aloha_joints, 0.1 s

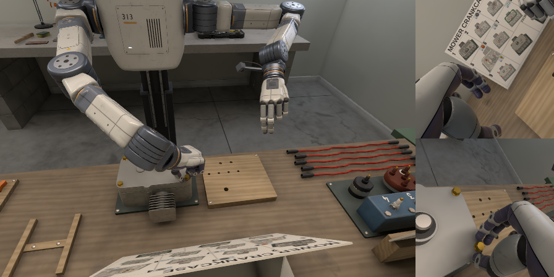R joints 76 -7 -85 33 117 -84 -95, 564 100 118, -3 4 -100, -64 77 5, 17, tips 15 31 124, 24 62 126, 7 63 126, -10 40 66, -21 39 60. L joints 87 93 -99 127 51 -34 24, 489 360 218, 32 10 -94, -86 44 -25, 50, tips 15 -15 124, 24 -79 126, 6 -79 125, -10 -40 66, -21 -39 60. Torso joints 784. Base. Camera 991 80 604, -76 14 -63, 16 99 3
[1.526, 1.617, -1.724, 2.220, 0.897, -0.598, 0.423, 0.52, 0.015, -0.015, 0.124, 0.024, -0.079, 0.126, 0.006, -0.079, 0.125, -0.010, -0.040, 0.066, -0.021, -0.039, 0.060, 1.328, -0.116, -1.484, 0.580, 2.041, -1.463, -1.657, 0.18, 0.015, 0.031, 0.124, 0.024, 0.062, 0.126, 0.007, 0.063, 0.126, -0.010, 0.040, 0.066, -0.021, 0.039, 0.060, 0.784, 0.000, 0.000, 0.000]

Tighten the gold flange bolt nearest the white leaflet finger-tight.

[1.526, 1.614, -1.723, 2.215, 0.902, -0.597, 0.420, 0.52, 0.015, -0.015, 0.124, 0.023, -0.080, 0.126, 0.006, -0.080, 0.125, -0.010, -0.040, 0.065, -0.021, -0.039, 0.059, 1.317, -0.115, -1.489, 0.585, 2.033, -1.445, -1.653, 0.08, 0.015, 0.035, 0.124, 0.024, 0.059, 0.126, 0.006, 0.059, 0.126, -0.010, 0.040, 0.066, -0.021, 0.039, 0.059, 0.784, 0.000, 0.000, 0.000]
